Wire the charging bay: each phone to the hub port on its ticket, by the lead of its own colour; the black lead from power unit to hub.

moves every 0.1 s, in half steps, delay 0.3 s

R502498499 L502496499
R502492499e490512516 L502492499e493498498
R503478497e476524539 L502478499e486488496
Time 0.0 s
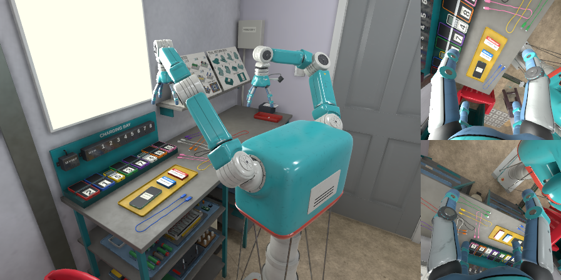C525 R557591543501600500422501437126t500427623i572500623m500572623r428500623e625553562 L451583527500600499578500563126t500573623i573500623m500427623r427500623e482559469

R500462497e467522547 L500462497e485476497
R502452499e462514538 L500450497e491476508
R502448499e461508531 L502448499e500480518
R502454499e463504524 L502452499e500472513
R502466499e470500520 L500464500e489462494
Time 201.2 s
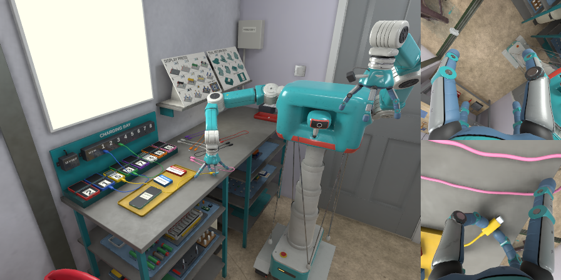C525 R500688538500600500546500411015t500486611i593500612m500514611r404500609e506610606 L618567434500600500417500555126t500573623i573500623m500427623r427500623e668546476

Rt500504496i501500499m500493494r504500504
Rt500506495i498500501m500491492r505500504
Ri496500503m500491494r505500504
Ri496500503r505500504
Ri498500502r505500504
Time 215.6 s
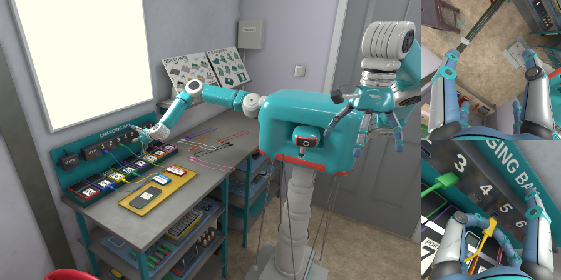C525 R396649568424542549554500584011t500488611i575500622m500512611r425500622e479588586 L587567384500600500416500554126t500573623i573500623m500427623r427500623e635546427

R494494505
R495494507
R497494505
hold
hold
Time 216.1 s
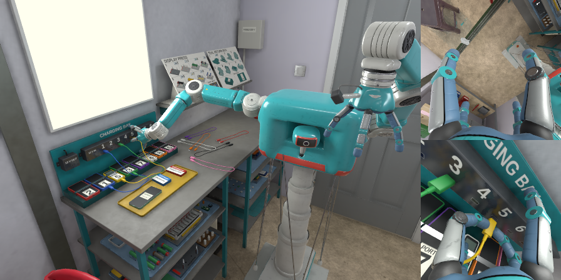C525 R394649569424542549554500584011t500488611i575500622m500512611r425500622e478588585 L587567383500600500416500554126t500573623i573500623m500427623r427500623e635546427

Rt500519482i501500499m500472472r498500499
Rt500524475m500468460
Rt500524474m500468459r499500500
R497496505
Rt500524473m500467458r501500501
Ri499500500
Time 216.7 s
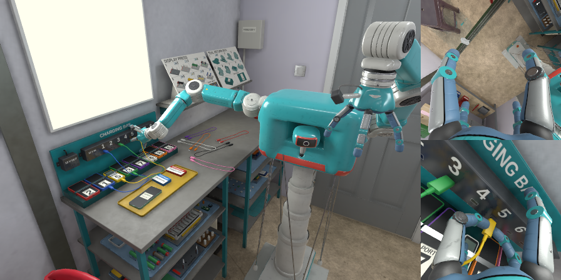C525 R394649569424543549554500584011t500488611i576500622m500512611r424500621e478588586 L587567383500600500416500554126t500573623i573500623m500427623r427500623e635546427

R494496508
R492496509
R491496511
R488496513
R486496515501500502500
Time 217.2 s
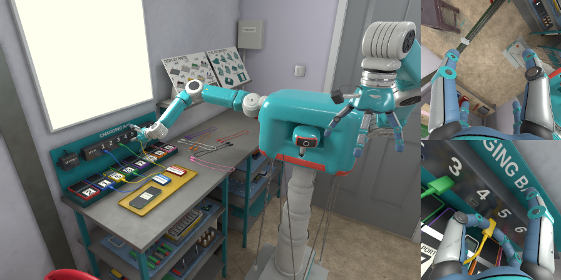C525 R394649569424543549554500584010t500488612i575500621m500512611r424500622e478588586 L587567383500600500416500555126t500573623i573500623m500427623r427500623e635546427

R486498515
R486498515
R485498516
hold
hold
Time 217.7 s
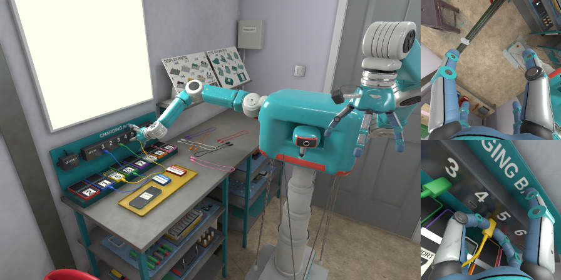C525 R392649570424543549554500584011t500489611i575500621m500513611r424500622e478588585 L587567383500600500416500555126t500573623i573500623m500427623r427500623e635546427

R488498513t500522477i502500500m500468463r498500499
R491498511t500513488i508500496m500478481r490500495
R494498505500500500500t500500498i514500492m500496496r488500493
R497496503t500494500i516500490m500505500r484500489
R500496500t500494500i514500490m500506500r488500491
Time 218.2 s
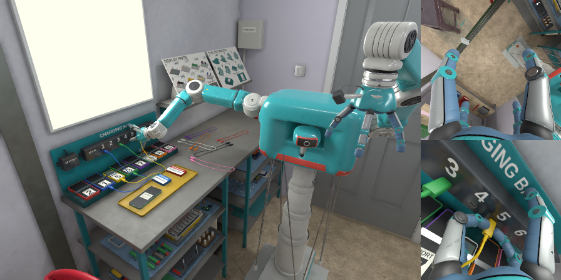C525 R392649570424543549554500584011t500489611i576500621m500513611r424500622e478588585 L587568383500600500416500555126t500573623i573500623m500427623r427500623e635546427

R505496496t500494501i509500493m500507501r491500493
R510492494t500498501m500503501r495500496
R516486491499500498500
R527480485498500494500t500501500m500499500
R539472477494500490500m500499500
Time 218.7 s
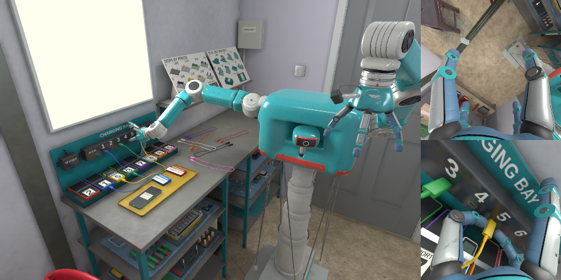C525 R392649570424543549554500584021t500482611i594500610m500517611r406500610e478588586 L587567383500600500416500554126t500573623i573500623m500427623r427500623e635546427

R554466467487500482500
R565466460482500473500
R576472453477502464500
R585482448472502455500
R592492450470502452500
